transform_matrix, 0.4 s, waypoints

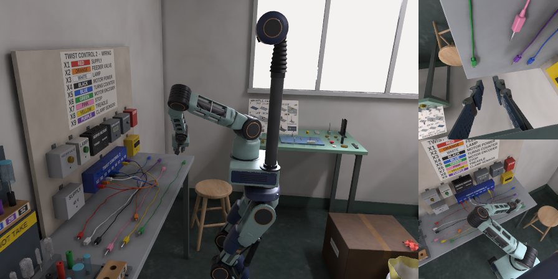R 429 -320 106, 22 -73 -64, 96 27 1, 27. Base. Camera 44 1430 744, 11 -95 -30, -99 -12 2
matrix: -0.166 0.962 0.216 0.429 0.622 0.272 -0.734 -0.320 -0.765 0.013 -0.644 0.106; gripper: 0.027
base: 0.000 0.000 0.000

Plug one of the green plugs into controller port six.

matrix: -0.005 1.000 0.017 0.407 0.642 0.016 -0.767 -0.339 -0.767 0.007 -0.642 0.076
